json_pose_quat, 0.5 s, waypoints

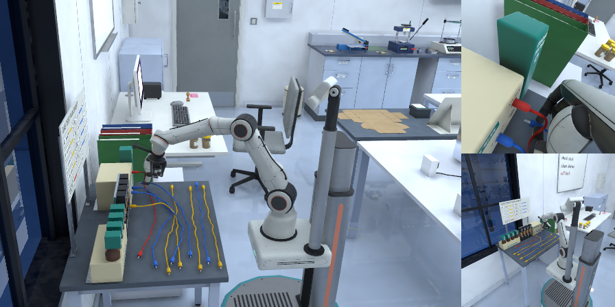R 669 -328 41, 23 22 -95, 1 -97 -23, 0, tips 24 53 154, 26 79 156, 9 64 89, -14 61 79, -31 59 72. Base. Camera 560 1735 1109, -14 -91 -40, -99 13 4
{"arm": {"position": [0.669, -0.328, 0.041], "rotation": [0.114, -0.987, 0.009, -0.117], "gripper": 0.000, "thumb": [0.024, 0.053, 0.154], "index": [0.026, 0.079, 0.156], "middle": [0.009, 0.064, 0.089], "ring": [-0.014, 0.061, 0.079], "little": [-0.031, 0.059, 0.072]}, "base": [0.000, 0.000, 0.000]}

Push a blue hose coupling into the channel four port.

{"arm": {"position": [0.698, -0.329, 0.042], "rotation": [0.113, -0.988, 0.029, -0.105], "thumb": [0.028, 0.075, 0.142], "index": [0.031, 0.058, 0.143], "little": [-0.030, 0.059, 0.072]}}
